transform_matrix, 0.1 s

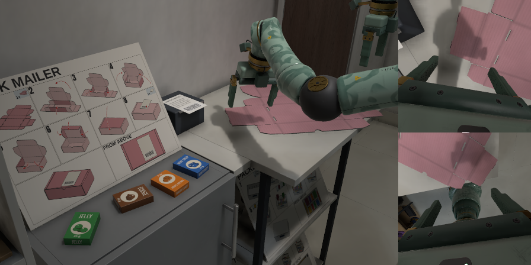R 405 -75 196, 0 0 -100, 0 -100 0, 110. L 631 187 79, 20 -5 -98, -59 -80 -8, 110. Base. Camera 72 1045 542, 58 -65 -49, -75 -66 -1
right matrix: 1.000 0.000 -0.001 0.405 0.000 -1.000 -0.001 -0.075 -0.001 0.001 -1.000 0.196; gripper: 0.110
left matrix: 0.780 -0.593 0.200 0.631 -0.597 -0.801 -0.049 0.187 0.189 -0.081 -0.979 0.079; gripper: 0.110
base: 0.000 0.000 0.000

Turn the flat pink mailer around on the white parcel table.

right matrix: 1.000 0.000 -0.001 0.405 0.000 -1.000 0.000 -0.075 -0.001 0.000 -1.000 0.197
left matrix: 0.776 -0.620 0.110 0.623 -0.624 -0.782 -0.004 0.196 0.089 -0.065 -0.994 0.086
